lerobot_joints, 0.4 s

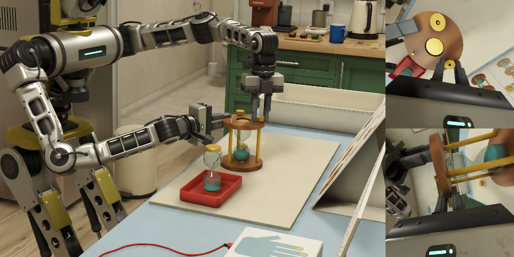R joints 34 8 -41 88 -91 34 35, 502 130 939, 31 95 0, 0 0 -100, 12. L joints 105 13 -112 44 -67 88 164, 600 152 961, 0 0 -100, 69 72 0, 23. Torso joints 348. Base. Camera 1401 -1405 1451, -53 80 -29, 83 56 3
{"right_j1.pos": 34.0, "right_j2.pos": 8.1, "right_j3.pos": -41.2, "right_j4.pos": 88.4, "right_j5.pos": -91.4, "right_j6.pos": 34.0, "right_j7.pos": 34.9, "right_grip.pos": 11, "left_j1.pos": 105.0, "left_j2.pos": 12.6, "left_j3.pos": -112.0, "left_j4.pos": 43.5, "left_j5.pos": -66.6, "left_j6.pos": 88.4, "left_j7.pos": 164.0, "left_grip.pos": 21, "t1.pos": 348.4, "forward.pos": 0.0, "left.pos": 0.0, "turn_left.pos": 0.0}

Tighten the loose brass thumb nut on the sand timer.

{"right_j1.pos": 33.9, "right_j2.pos": 8.1, "right_j3.pos": -41.2, "right_j4.pos": 88.5, "right_j5.pos": -91.4, "right_j6.pos": 33.9, "right_j7.pos": 35.1, "right_grip.pos": 0, "left_j1.pos": 104.5, "left_j2.pos": 12.9, "left_j3.pos": -110.5, "left_j4.pos": 43.7, "left_j5.pos": -68.0, "left_j6.pos": 88.9, "left_j7.pos": 145.8, "left_grip.pos": 0, "t1.pos": 348.4, "forward.pos": -0.2, "left.pos": 0.0, "turn_left.pos": 0.0}
